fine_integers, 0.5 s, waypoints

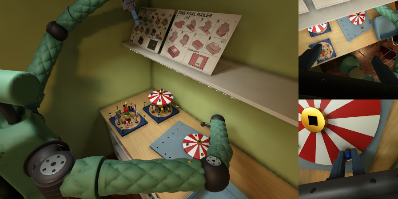R 907 -525 61, 0 0 -100, 96 29 0, 15. L 739 -30 830, 12 -33 -94, -71 -69 15, 110. Base. Camera 88 -685 968, 60 55 -58, 66 -75 -4
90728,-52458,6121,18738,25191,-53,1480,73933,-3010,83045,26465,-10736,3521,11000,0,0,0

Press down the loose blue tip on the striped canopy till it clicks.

90754,-52474,7882,18742,25190,-61,2980,73943,-3023,83044,26472,-10739,3522,11000,-3,-3,-2
